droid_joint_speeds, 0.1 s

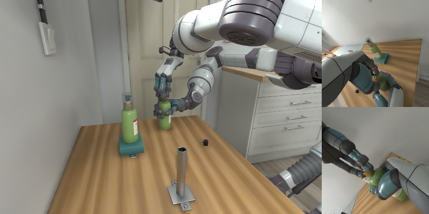R joints 127 77 -122 127 -61 -29 -134, 682 -197 87, 34 94 -5, 94 -34 -4, 6, tips 22 44 151, 30 76 152, 6 66 152. L joints 145 -6 -99 86 87 -110 140, 673 -234 158, 0 0 -100, -60 -80 0, 23, tips 22 -36 153, 34 -79 155, 9 -79 154. Torso joints 284. Camera 818 545 390, -15 -93 -34, -99 16 -1

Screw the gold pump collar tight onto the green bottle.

[0.00, 0.01, 0.00, 0.00, -0.01, 0.00, 0.01, 1.00, 0.000, 0.000, 0.000, 0.000, 0.000, 0.000, 0.000, 0.000, 0.000, -0.04, 0.51, 0.11, 0.74, -0.81, 0.95, -1.71, 0.93, 0.000, 0.000, 0.000, 0.000, 0.000, 0.000, -0.008, 0.017, -0.007, 0.000]
